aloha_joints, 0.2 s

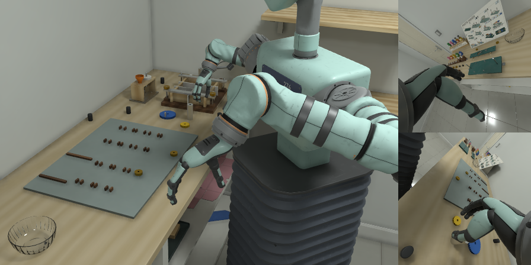R joints -51 31 63 109 131 -103 -36, 56 -559 117, -1 -1 -100, 91 41 -1, 39, tips 12 14 104, 20 65 105, 5 66 105. L joints 72 88 -44 113 108 -93 73, 483 315 361, 0 0 -100, -100 0 0, 81, tips 13 10 103, 18 -89 104, 3 -90 105. Torso joints 294. Base. Camera 754 893 828, -38 -79 -48, -91 42 2
[1.254, 1.537, -0.761, 1.975, 1.886, -1.624, 1.281, 1.00, 0.013, 0.010, 0.103, 0.018, -0.089, 0.104, 0.003, -0.090, 0.105, -0.887, 0.545, 1.092, 1.903, 2.281, -1.803, -0.632, 0.49, 0.012, 0.014, 0.104, 0.020, 0.065, 0.105, 0.005, 0.066, 0.105, 0.294, 0.000, 0.000, 0.000]

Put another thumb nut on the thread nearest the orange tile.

[1.254, 1.537, -0.761, 1.975, 1.886, -1.623, 1.280, 1.00, 0.013, 0.010, 0.103, 0.018, -0.089, 0.104, 0.003, -0.090, 0.105, -0.860, 0.562, 1.019, 2.027, 2.247, -1.771, -0.581, 0.49, 0.013, 0.014, 0.104, 0.020, 0.065, 0.105, 0.005, 0.066, 0.105, 0.294, 0.000, 0.000, 0.000]
